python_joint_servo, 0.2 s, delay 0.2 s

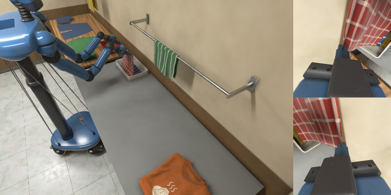R joints -19 30 98 -16 -74 -75, 725 -61 284, 83 0 -56, 56 0 83, 3. L joints -4 27 104 -4 -76 -87, 725 179 294, 83 0 -56, -56 0 -83, 3. Torso joints 677. Base. Camera 133 -1431 1133, 35 62 -70, 87 -50 -1
right.servo_j([-0.325, 0.517, 1.714, -0.282, -1.290, -1.302])
right.gripper.move(0.003)
left.servo_j([-0.077, 0.479, 1.821, -0.062, -1.327, -1.512])
left.gripper.move(0.003)
torso.move(0.677)
base.move(0.000, 0.000, 0.000)

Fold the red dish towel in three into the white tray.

right.servo_j([-0.310, 0.547, 1.615, -0.269, -1.220, -1.300])
right.gripper.move(0.005)
left.servo_j([-0.071, 0.503, 1.724, -0.058, -1.253, -1.512])
left.gripper.move(0.006)
